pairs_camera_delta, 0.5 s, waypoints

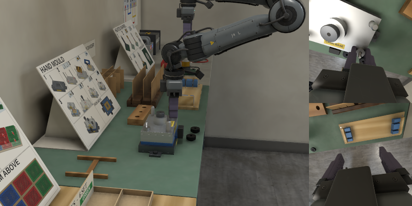R 138 -278 1666, -1 95 31, 14 -31 94, 94. L 63 33 1358, -1 95 31, -1 -31 95, 23. Base. Camera 536, 1 -95 -31

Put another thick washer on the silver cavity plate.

R: position x=+0 y=+0 z=+0 | L: position x=+0 y=+0 z=-1 grip=+15 | base forward=+0 left=+0 turn_left=+0.0
